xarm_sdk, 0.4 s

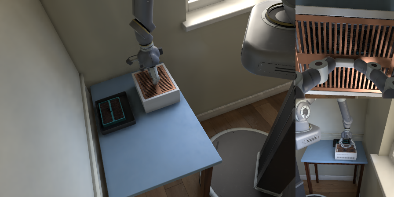R 541 -1 110, 0 -1 -100, 66 -75 0, 30, tips 0 -28 175, 30 95 176, 0 25 177, -30 97 176. Base. Camera 151 670 806, 38 -57 -73, -90 -39 -17
arm.set_servo_cartesian([541.3, -0.6, 110.5, 179.8, 0.3, 41.0])
arm.set_gripper_position(165)
arm.move_thumb(0.0, -27.7, 175.0)
arm.move_index(30.3, 95.0, 176.3)
arm.move_middle(0.0, 25.3, 177.5)
arm.move_ring(-30.3, 96.9, 175.7)
base.move(0.0, 0.0, 0.0)

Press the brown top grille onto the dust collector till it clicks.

arm.set_servo_cartesian([541.5, -0.6, 113.5, 179.8, 0.2, 41.0])
arm.set_gripper_position(216)
arm.move_thumb(0.0, -32.5, 175.2)
arm.move_index(30.3, 95.5, 176.3)
arm.move_middle(0.0, 29.8, 178.1)
arm.move_ring(-30.3, 97.1, 175.7)
base.move(0.2, 0.0, 0.0)
